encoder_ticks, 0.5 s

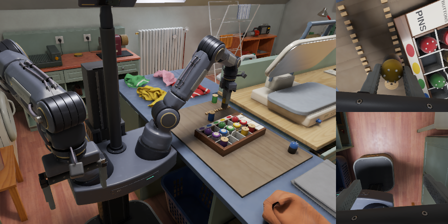R joints 6 1 17 97 -20 86 13, 370 -246 1136, 0 0 -100, 0 -100 0, 110. L joints 70 16 -40 82 18 67 -44, -13 663 994, 0 1 -100, 92 -38 0, 37. Torso joints 514. Base. Camera 813 -304 1598, -71 49 -50, 55 84 4
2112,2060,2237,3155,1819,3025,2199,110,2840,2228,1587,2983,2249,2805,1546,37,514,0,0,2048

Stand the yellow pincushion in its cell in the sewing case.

2113,2060,2237,3155,1820,3025,2198,110,2682,2126,1640,3126,2106,2728,1572,32,514,0,0,2048
